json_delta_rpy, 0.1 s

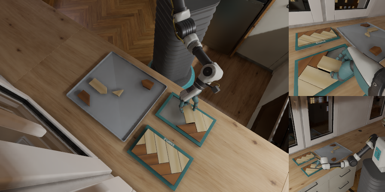R 629 -319 51, 51 -9 -86, -24 -97 -4, 30, tips 15 14 124, 15 74 126, 6 45 63, -10 42 56, -22 42 51. Base. Camera 803 -624 851, -38 15 -91, 38 93 -1

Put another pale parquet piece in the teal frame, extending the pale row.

{"arm": {"position": {"x": -0.3, "y": -1.3, "z": -3.3}, "rotation": {"roll": 2.3, "pitch": -0.5, "yaw": -0.1}, "grip": 0.15}}
